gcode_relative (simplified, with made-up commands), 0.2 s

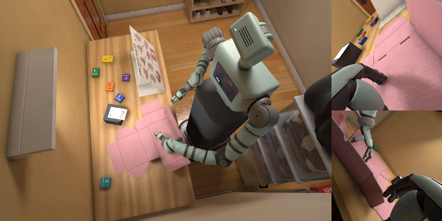R 253 -151 81, 35 -1 -94, 93 15 34, 48, tips 13 9 105, 18 70 105, 3 70 105. L 450 32 12, 1 -2 -100, -31 95 -2, 81, tips 13 11 103, 18 -88 105, 3 -89 104. Base. Camera 539 344 1300, -14 -35 -93, -90 43 -2

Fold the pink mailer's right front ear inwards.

T1 G91 G1 X0.0 Y0.0 Z0.0 A0.0 B0.0 C0.0 S48.6
